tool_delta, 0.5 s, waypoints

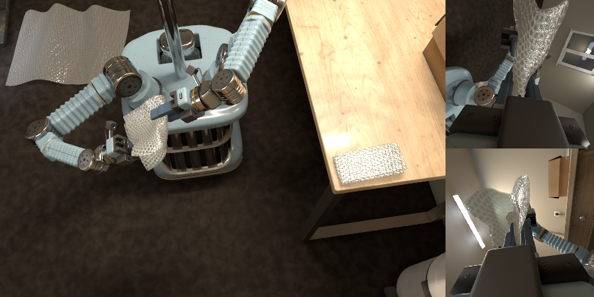R -244 1032 489, 85 -51 11, 50 86 7, 9. L -215 1003 541, -88 46 -11, -45 -89 -6, 26. Camera 1930, -3 91 40, 100 4 0

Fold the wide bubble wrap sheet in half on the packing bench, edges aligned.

R500500500500500500497 L501499500505500500503
